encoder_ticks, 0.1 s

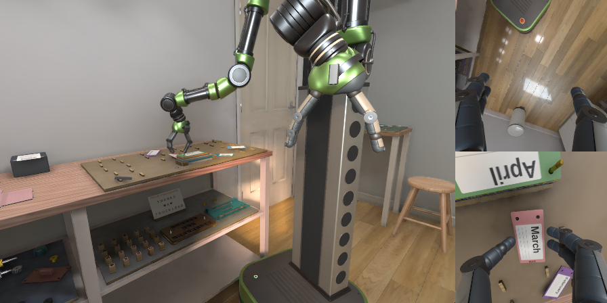R joints 29 7 71 -18 -102 -38, 419 -423 56, 19 3 -98, 97 16 19, 50, tips 0 -34 146, 12 33 147, -12 33 147. L joints 22 -12 116 -42 -110 -89, 322 391 213, 0 0 -100, -58 82 0, 126, tips 0 75 145, 12 -74 147, -12 -74 147. Torso joints 839. Base. Camera 676 690 295, -42 -88 -22, -90 43 -3
2372,2133,2856,1846,892,1618,50,0,-34,146,12,33,147,-12,33,147,2297,1916,3372,1573,798,1031,126,0,75,145,12,-74,147,-12,-74,147,839,0,0,2048

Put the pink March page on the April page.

2382,2132,2830,1858,933,1618,50,0,-33,146,12,34,147,-12,34,147,2296,1916,3372,1573,798,1031,126,0,75,145,12,-74,147,-12,-74,147,839,0,0,2048
